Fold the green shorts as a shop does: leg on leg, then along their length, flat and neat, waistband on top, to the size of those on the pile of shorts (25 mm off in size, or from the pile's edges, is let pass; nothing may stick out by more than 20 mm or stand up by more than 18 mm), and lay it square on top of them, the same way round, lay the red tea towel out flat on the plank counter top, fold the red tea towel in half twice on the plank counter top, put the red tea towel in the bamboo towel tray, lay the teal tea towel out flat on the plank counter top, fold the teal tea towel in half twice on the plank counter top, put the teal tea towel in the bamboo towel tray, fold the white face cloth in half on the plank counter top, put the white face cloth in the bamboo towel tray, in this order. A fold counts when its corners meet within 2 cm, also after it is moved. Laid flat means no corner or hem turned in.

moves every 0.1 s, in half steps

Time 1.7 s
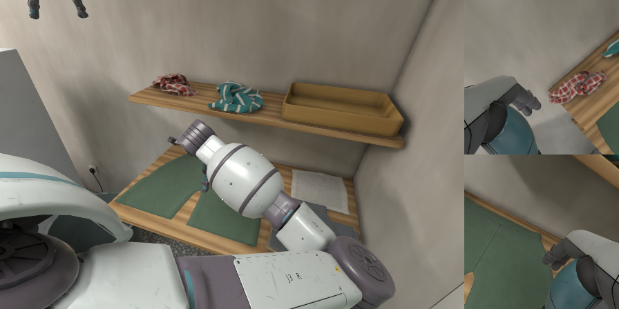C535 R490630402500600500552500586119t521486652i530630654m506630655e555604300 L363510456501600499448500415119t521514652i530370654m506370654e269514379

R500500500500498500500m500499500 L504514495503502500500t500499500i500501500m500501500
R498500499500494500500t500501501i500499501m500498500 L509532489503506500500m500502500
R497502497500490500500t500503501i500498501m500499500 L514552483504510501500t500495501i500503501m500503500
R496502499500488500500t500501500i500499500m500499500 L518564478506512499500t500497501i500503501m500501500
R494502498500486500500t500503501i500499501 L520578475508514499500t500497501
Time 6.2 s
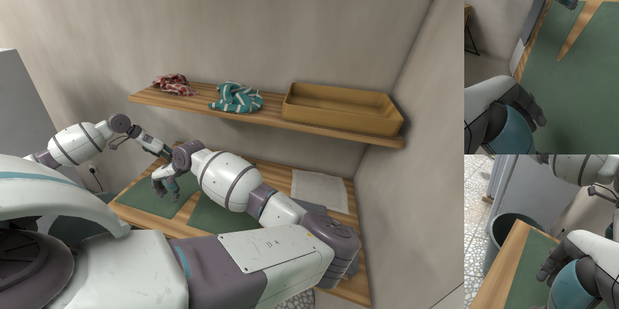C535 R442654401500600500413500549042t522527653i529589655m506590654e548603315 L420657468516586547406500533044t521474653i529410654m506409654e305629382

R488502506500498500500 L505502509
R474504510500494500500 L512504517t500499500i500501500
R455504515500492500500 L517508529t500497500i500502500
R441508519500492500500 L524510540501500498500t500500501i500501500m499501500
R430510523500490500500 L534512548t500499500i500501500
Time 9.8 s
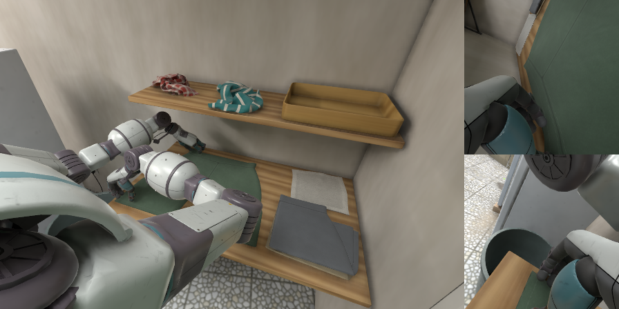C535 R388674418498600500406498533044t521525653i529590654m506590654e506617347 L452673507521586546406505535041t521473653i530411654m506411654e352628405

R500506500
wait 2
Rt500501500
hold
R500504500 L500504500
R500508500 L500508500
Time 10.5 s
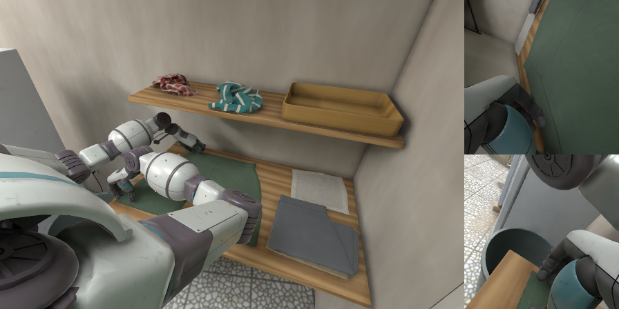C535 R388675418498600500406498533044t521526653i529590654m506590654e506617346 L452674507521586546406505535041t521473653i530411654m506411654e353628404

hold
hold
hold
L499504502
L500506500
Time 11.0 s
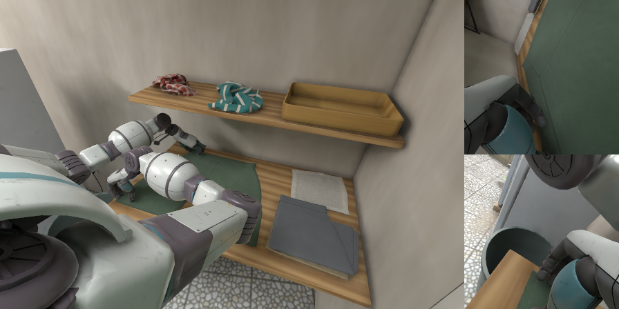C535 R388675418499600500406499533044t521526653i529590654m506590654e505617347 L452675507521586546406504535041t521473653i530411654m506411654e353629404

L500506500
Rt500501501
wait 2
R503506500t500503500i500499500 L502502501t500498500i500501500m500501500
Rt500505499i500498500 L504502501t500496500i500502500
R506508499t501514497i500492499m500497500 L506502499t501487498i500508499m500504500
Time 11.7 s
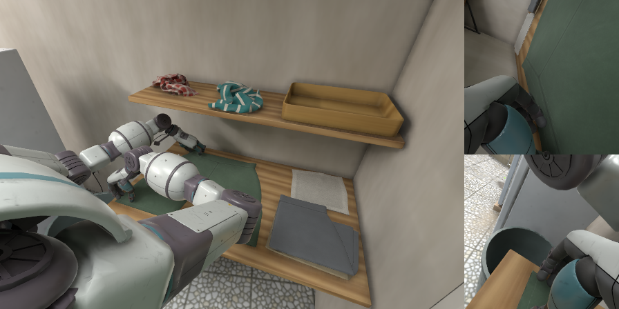C535 R388675418499600500406499533043t521527654i529590654m506590654e506617346 L452676507521586546406505535040t521472653i529412654m506412654e353629404

R506506499t502522495i500487498m500493499 L506502499t502478495i500513497m500507498
R506506499t502524494i500486497m500492498 Lt502477494i500515497m500508498
R504504498t502518495i500489497m500493498 L504502501t501483495i500513497m500507498
R504502498t501511497i500492498m500494499 Li500509498m500506499
R504500498i500494499m500495500 L504500498t500495499i500506499m500505500
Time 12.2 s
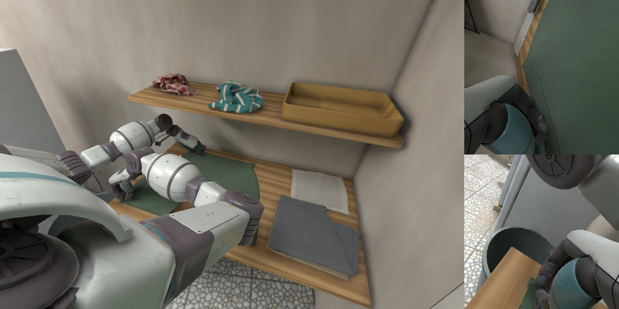C535 R390675418498600500406498533006t523551648i529574652m506581652e507617345 L454676507521586546406505535001t523446647i529429651m506421652e354629404

R504502498t501506499i500494499m500495500 L504500498i500505499m500504500
R506502499t501507498i500493498m500496499 L504502498t501495499i500506499m500504500
R506502499t501508498i500492498m500496500 L506502499m500504500
R506502499t501508498i500491498m500496500 L506502499t501494499i500506499m500504500
R504502498t501508497i500490497 L506502499
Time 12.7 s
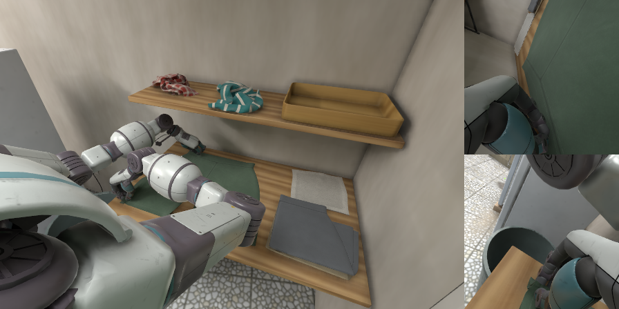C535 R391675418498600501406498533000t523554649i530573653m506574652e508617345 L455676506521586546406505535000t523445648i529431652m506429652e354629404

R505502497t501510497i500489497m500496499 L504502498t501492498i500508498m501503500
R507502498t501511496i500488496m500496499 L504502498
R506502499 L506504499t501490497i500509497m500503500
R506502499t501511496i499487496m500496499 L506504499t501489496i500510496m500503499
R504502498 L506504499t501488495i499511496
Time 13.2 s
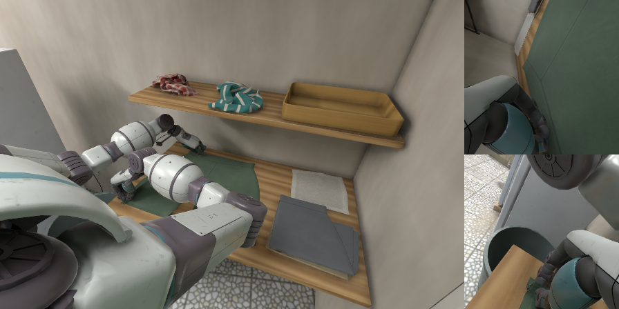C535 R392675417498600501406498533000t522554649i530573653m506571652e509617344 L456676506521586546406505535000t522445649i530432653m506433652e355629404

R504504498t501512496 L504504498i499511496m500502499
R504504498t502513495i500487495m500496499 L504504498t502488495
Ri500486495 L503504500
R503504500 Lt502487495i500512496
Lt499508504i501498502m500497503
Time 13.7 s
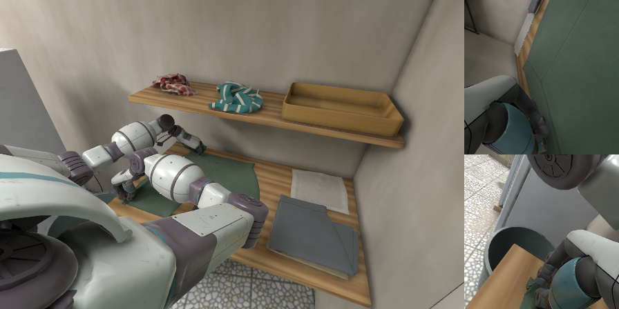C535 R393675417498600501406498533000t523554650i530572654m506570652e509617344 L457676506521586546406505535000t522444649i529432653m506434651e355629404

Rt501514495 Lt499506504i501500502m500499503
Lt500503503i500502501m500501502
Rm500496499 Lt500498501i500503501m500504501
Ri499485495 Lt501495500i500504500m500504500
Lt501494500i500505500m500505500
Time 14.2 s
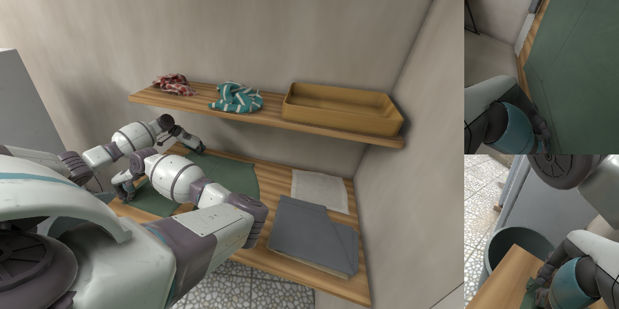C535 R393675417498600501406498533000t522555650i530573654m506569653e510617344 L457675505522586546407505535000t521450654i530435655m506436655e355629404

Rt502514494i499484494m501495498 Lt501491497i500505498m500502499
Rt502515494 Lt502481493i499512495m500505497
Lt503472489i499518493m500508496
Lt504473489i499519492
hold
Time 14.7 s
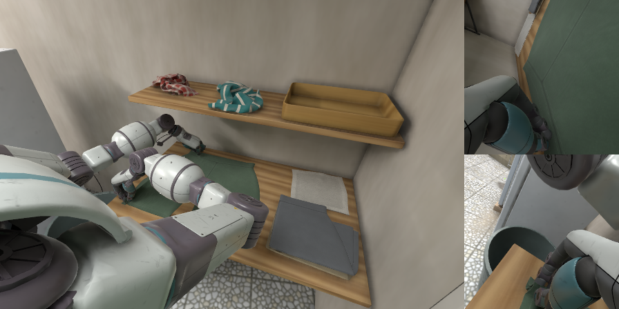C535 R393675417498600501406498533000t522554650i530572654m506569653e510617344 L457675505522586546407505535000t520447653i530437655m505439654e355629404

hold
L497504503
L495500503t504480493i499514495m501504498
L492496504t502494498i500503498m501498500
L491492505t502500499i500500499m500497500
L488488506t502504500i500496500m500494501
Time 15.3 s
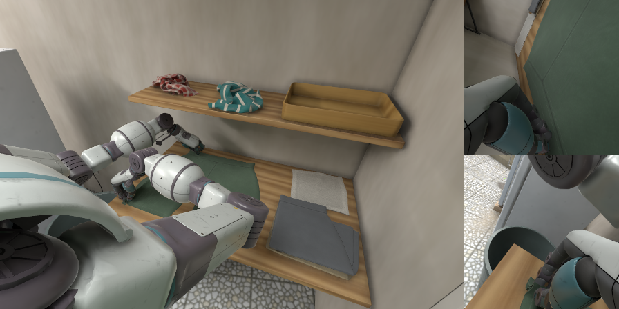C535 R393675417498600500406498533000t522554650i530572654m506569653e510617344 L455674506521586546406505535000t520451654i530438655m506437654e354629404

L488486506t502498499i500498500m500499500
L489488504t502500499i500494501m500497500
L489490504t502498499i500499499m501500500
L489494504t501501499i500494500m500496500
L492496504t501504500i500491501m500493501
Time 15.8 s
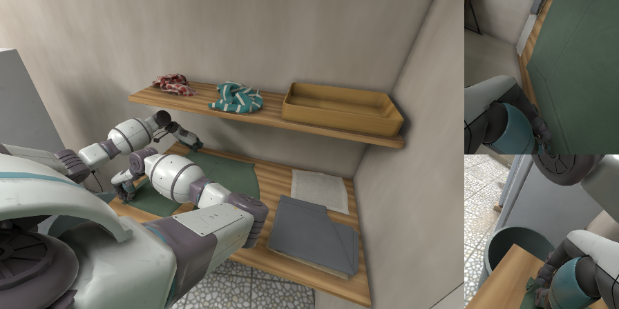C535 R393675417498600501406498533000t522554650i530572654m506569653e510617344 L452671507521586546406505535000t520453653i530436655m506432654e352628405

Lt501508500i500489499m500490500
Lt501510500i500485501m500490500
Lt501508500i500489500m500492500
hold
hold
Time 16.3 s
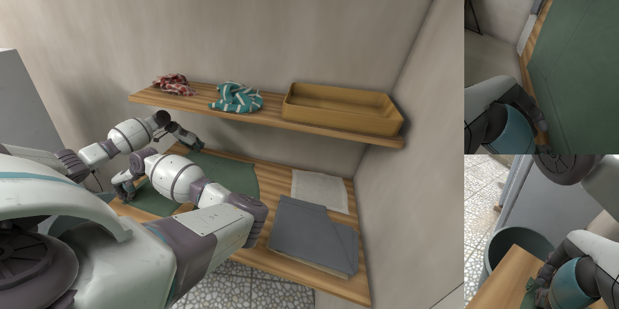C535 R393675417498600500406498533000t522554650i530572654m506569653e510617344 L452671507521586546406505535023t522463653i530420655m506420655e352628405

Lt500501500
Lt500506501i500493501m500504497
Lt499521503i497477503m501518483
Lt499536501i494464501m502525462
Lt500539498i493465497m502520448
Lt501526497i495476495m502508464
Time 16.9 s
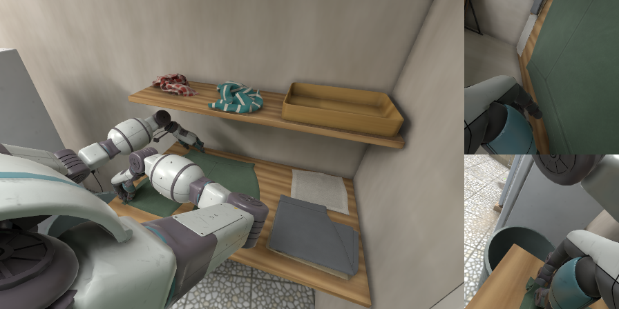C535 R393675417498600500406498533000t522554650i530572654m506569653e510617344 L452671507521586546406505535063t521498655i524383656m508446614e352628405

Lt501515497i498487497m501501483
Lm500500494
Lm500499495
Lt500498500i500501500
Lt500494501i499503501
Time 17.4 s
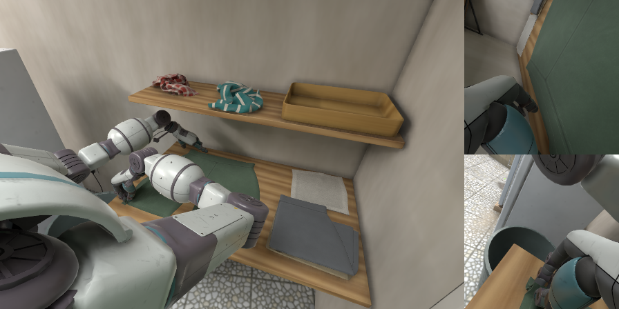C535 R393675417498600500406498533000t522554650i530572654m506569653e510617344 L452671507521586546406505535083t522513652i522372654m508446594e352628405

Lt499491501i499505501
Lt500490500i500507500
Lt500489500i500509500
Lt500496500i500509500
Lt500496500i500504500
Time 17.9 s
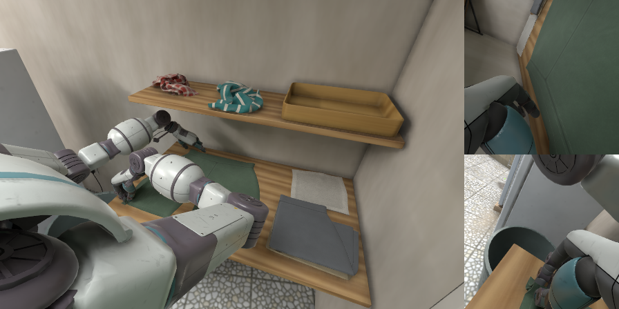C535 R393675417498600500406498533000t522554650i530572654m506569653e510617344 L452671507521586546406505535062t522498653i522386655m509446593e352628405

Lt500499500i499500500
Lt500492500i500504500m500500499
Lt500498500i500501500m500500499
Lt500497500i500501500
Lt500501500i500500499m500500501
Lt500499500
Lt500495500i500504500
Lt500492500i500507500
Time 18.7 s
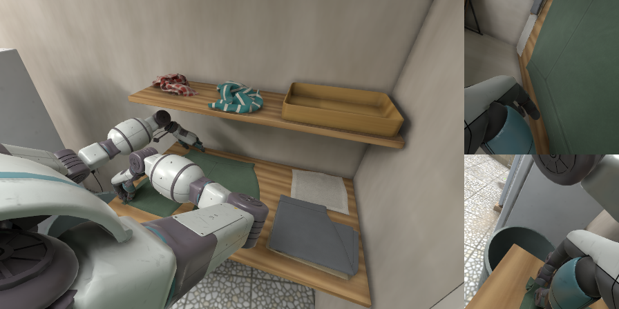C535 R393675417498600500406498533000t522554650i530572654m506569653e510617344 L452671507521586546406505535053t522492653i521390654m509446593e352628405

Lt500489500i500509500
Lt500489500i500510500
Lt500490500i500510500
Lt499498500i500506500
Lt500497500i501506500m500500498
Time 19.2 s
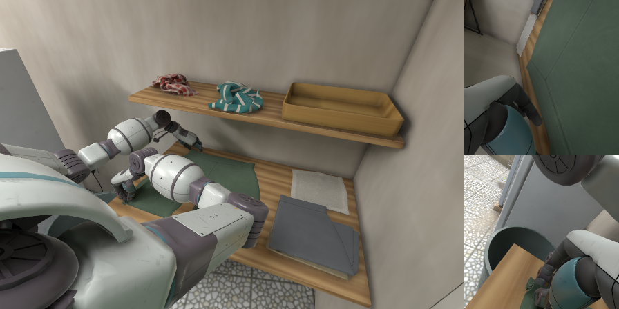C535 R393675417498600500406498533000t522554650i530572654m506569653e510617344 L452671507521586546406505535032t522478653i521404654m509446593e352628405

Lt500502500i500501500m500500499
Lt500498500i500503500
Lt500496500i500504500
Lt501486498i502513498m500500498
Lt500498500i500501500m500500501
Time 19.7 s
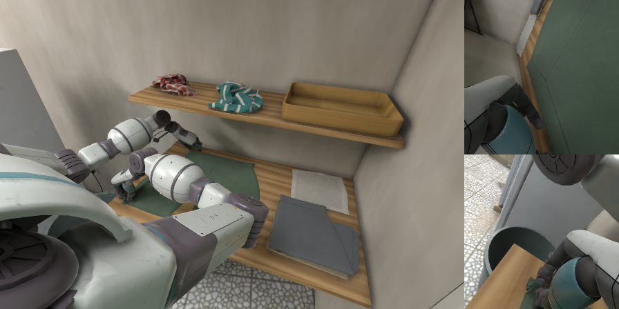C535 R393675417498600500406498533000t522554650i530572654m506569653e510617344 L452671507521586546406505535019t522470653i523415653m509446591e352628405

hold
hold
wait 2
L501502498
L500504497
L500506497
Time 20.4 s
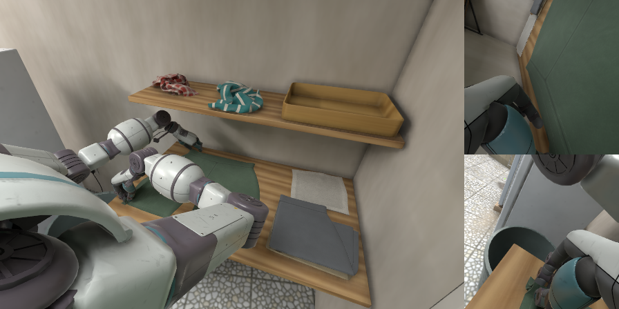C535 R393675417498600500406498533000t522554650i530572654m506569653e510617344 L452671507521586546406505535026t521474653i522410654m509446593e352628405

L500508497
L501508496
L499510494
L499508494
L500510497
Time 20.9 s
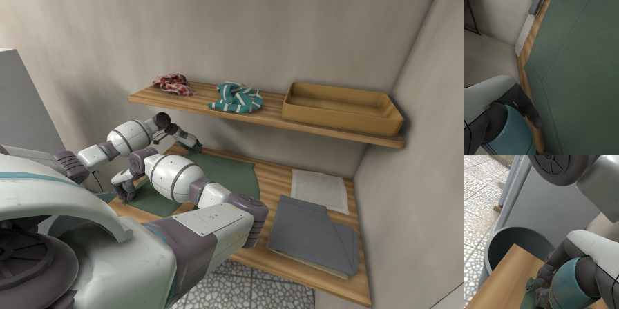C535 R393675417498600500406498533000t522554650i530572654m506569653e510617344 L452674505521586546406505535026t521474653i522410654m509446593e351629404

L501510498
L500512500499500502500
L500510500
L500508500
L500508500
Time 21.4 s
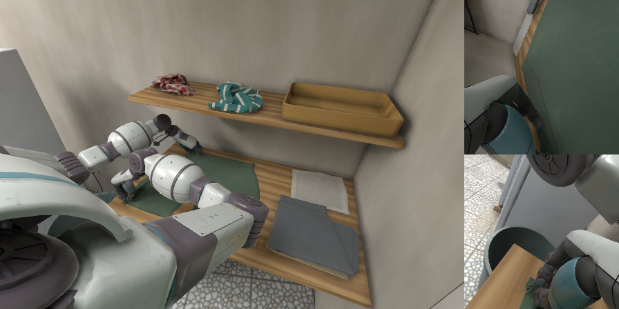C535 R393675417498600500406498533000t523554650i530572654m506569653e510617344 L452676505521587545406504535026t521474653i522410654m509446593e352630403

hold
L500506500
hold
Lt501501500
L499504502500500500500
Lt502499500
L502504501t501497500i500502500
L504504501t502488498i501511498m500500497
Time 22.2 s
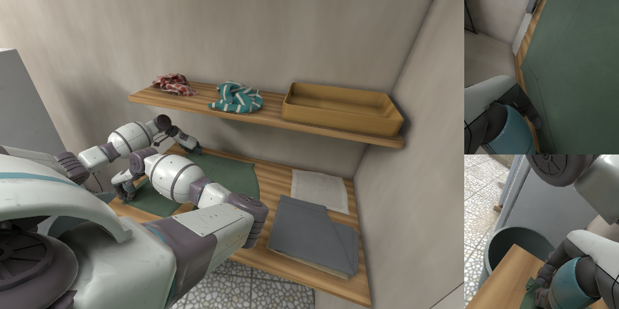C535 R393675417498600501406498533000t522554650i530572654m506569653e510617344 L452676505520587546406504535025t520474653i522410654m509446593e352630403

L506504499t503479496i503520496m500501496
L506504499t503476494i503522494m500500496
L506502499t502482495i502516496m500500496
L506502499t501488497i501510497m500500496
Lt501492498i501508498m500500496
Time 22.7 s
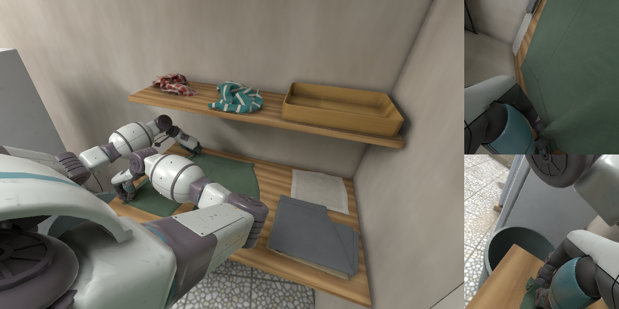C535 R393675417498600501406498533000t522554650i530572654m506569653e510617344 L453677505521587546406504535000t523453649i525430651m509446586e353630403

L506502499t501490497i502510497m500500496
L506502499t501490498i502510498m500500496
L507502498t501489497i502511497m500500496
L507502498t501488496i502513496
Lt501486496i502514496m500499498
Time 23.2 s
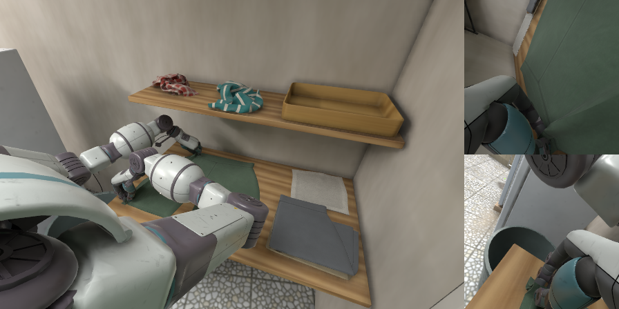C535 R393675417498600501406498533000t522554650i530572654m506569653e510617344 L455676504521587546406504535000t523453650i525430652m509446580e353630403

L506504499i502514495
L506504499t501484495i502515494m500499499
L508504499t501482494i502517494m500499499
L508504499
L507504498i503518493
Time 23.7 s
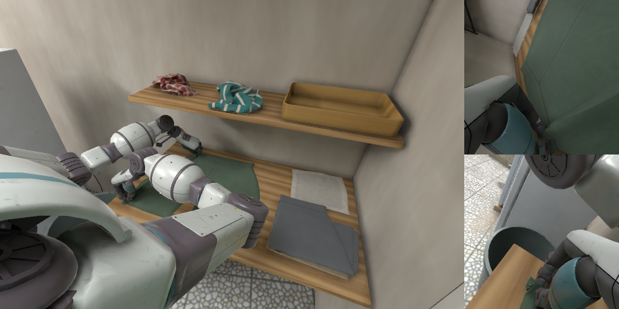C535 R393675417498600501406498533000t522554650i530572654m506569653e510617344 L456676504521587546406504535000t522453651i525430653m509444579e354630403

L506504499t501481493i503518493
L507504498
L508504499
Lt502481493
hold
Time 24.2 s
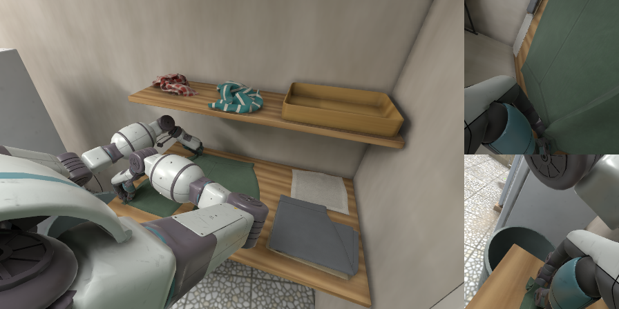C535 R393675417498600501406498533000t522554650i530572654m506569653e510617344 L457676503521587546406504535000t522453651i525430653m509444579e355630403

Li503519493
hold
Lt502480493
hold
Lt502479492i504519492
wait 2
Lt501479492
R500498500 L500504500503500500500
R501486498 L501498498504500498500
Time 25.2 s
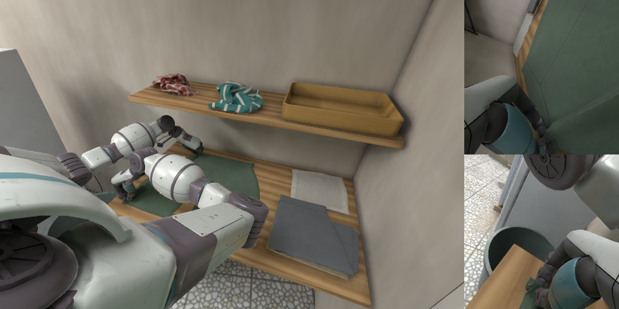C535 R393674417498600500406498533000t522554650i530572654m506569653e510617344 L457676504521586547406504535000t524453652i527431654m509444579e354630403

R503468500e511480509 L501488498507500498500
R506450499 L503476497511500496500
R510438498 L504468495515500494500
R513430493 L506466492518500494500
R521426494 L511464493518500494500
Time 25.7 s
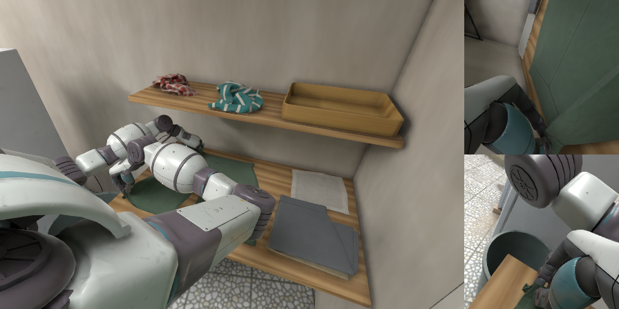C535 R395660416498600501406498533000t522554650i530572654m506569653e514611346 L458668503524579556406504535000t524453652i527431654m509444579e350632400

R525426492 L512466494518500494500
R530430488 L515470491518500494500
R536430488e538462497 L518468491518500494500
R541434487e541460494 L520470491518500494500
R545438485e542464490 L523470490517502495500
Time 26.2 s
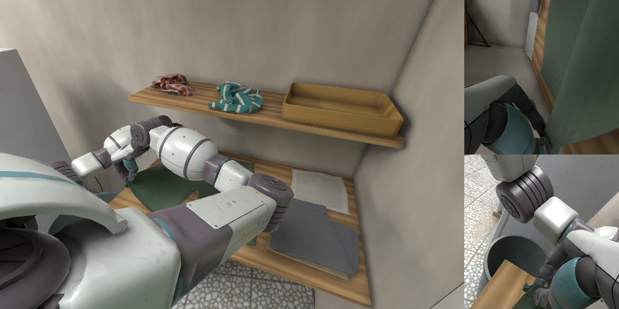C535 R404641413498600501406498533000t522554650i530572654m506569653e523602345 L463659501528568568407503535000t524453652i527431654m509444579e347635397

R549442483 L524474489517502495500
R553446482 L527476489515500494500e510516485
R556448481 L527480489512500494500
R559450478 L530478488511500496500
R563456479 L532480490511500496500
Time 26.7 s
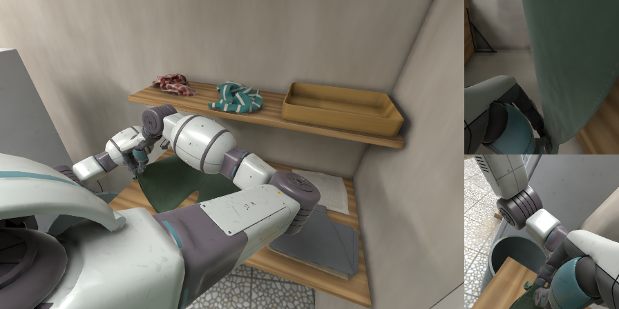C535 R417629408498600501406498533000t522554650i530572654m506569653e535595339 L469653499531559574407503536000t524453652i527431654m509444579e349638394

R566460479 L533482488511500496500
R567466477 L533484488510500498500
R569470476 L536488488508500499500
R569474476e548478454 L536488488507500498500
R571478475e546478450 L536490488505500497500
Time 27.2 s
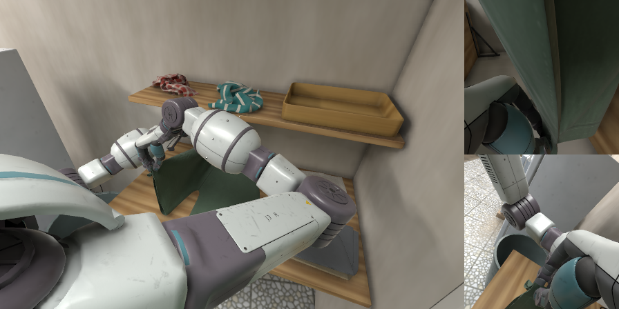C535 R437619402498600501406498533000t522554650i530572654m506569653e547590328 L479649496532552579407502536000t524453652i527431654m509444579e354640393

R574482475e544482446 L536492488505500497500
R574486475e541486443 L538494487
R574492475e539488442 L536498488503500500500
R575496473 L537498489
R575500473 L537500486
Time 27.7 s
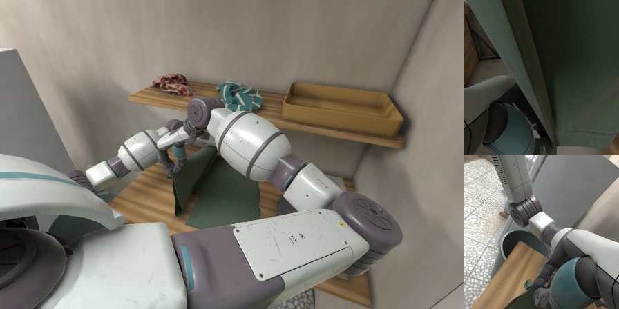C535 R456617395498600501406498533000t522554650i530572654m506569653e558586312 L489647492533550580407502536000t524453652i527431654m509444579e361642391

R573506474 L536502488499500502500
R569510476 L534504489
R563510479 L532506492497500500500
R553510482 L525506492497500500500
R540512486 L518504494497500500500
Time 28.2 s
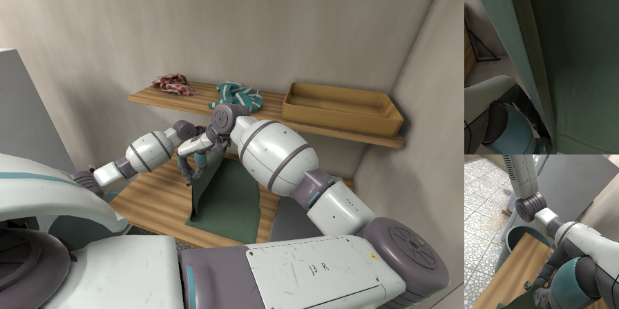C535 R472619389498600501406498533000t522554650i530572654m506569653e564586297 L497648489532552579407502536000t524453652i527431654m509444579e368642391

R523508490e509492479 L511504496
R508502496
hold
hold
hold
L502500501
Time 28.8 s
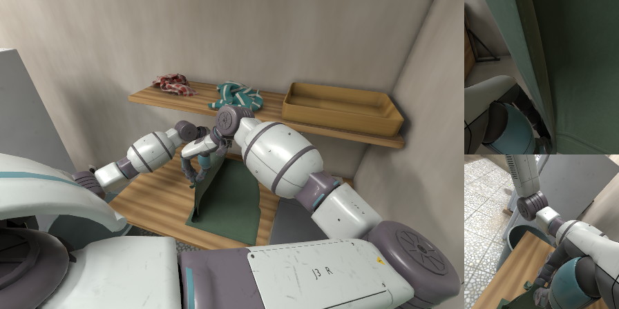C535 R474620389498600501406498533000t522554650i530572654m506569653e566585294 L497649489532552579407503536000t524453652i527431654m509444579e369642391

hold
hold
hold
hold
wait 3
R511504496 L504502498499500502500e511502496
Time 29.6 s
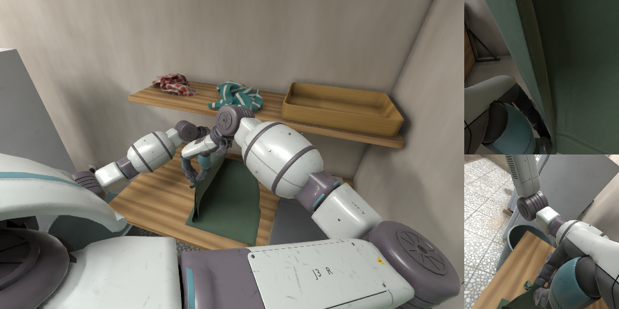C535 R474620389498600501406498533000t522554650i530572654m506569653e566585294 L498649489532552579407503536000t524453652i527431654m509444579e369642391

R522508492 L511504496
R536514488 L518506494496500502500
R544518484 L523508493494500501500
R552524480 L526510493493500502500
R558530480 L529514493492500504500
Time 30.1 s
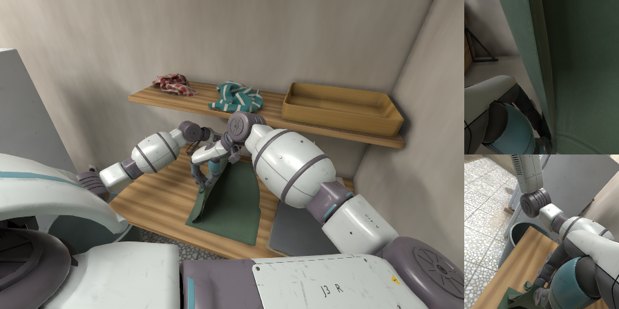C535 R484624385498600501406498533000t522554650i530572654m506569653e568585285 L502651487531556577407503536000t524453652i527431654m509444579e374642391

R559536478 L529516493492500504500
R556540481 L528518491490500502500
R552544480 L526520493489500504500
R551546482e504500460 L525520494489500504500
R548550482e503500464 L524522496486500504500
